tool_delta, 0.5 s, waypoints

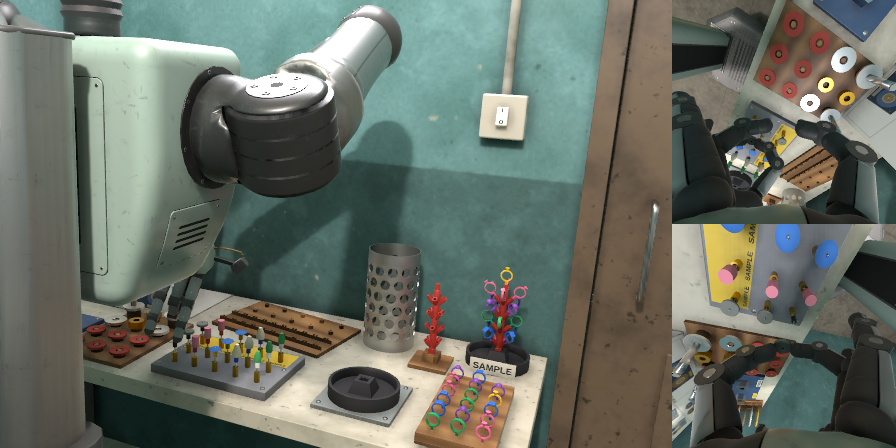R -252 406 1035, -23 97 -4, 0 -4 -100, 14, tips 0 -17 129, 23 78 145, 0 14 130, -23 79 145. L -340 354 1093, 0 100 -10, -5 10 99, 23, tips 0 21 129, 23 -99 132, 0 -20 130, -23 -102 130. Base. Camera 500, 1 22 98, 100 -5 0

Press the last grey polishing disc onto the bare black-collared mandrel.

R503518520490497455486t500505497i500500500m500492496r500500500 L500500500500500500501t500500500i500496497m500499500r500499499 B500500500
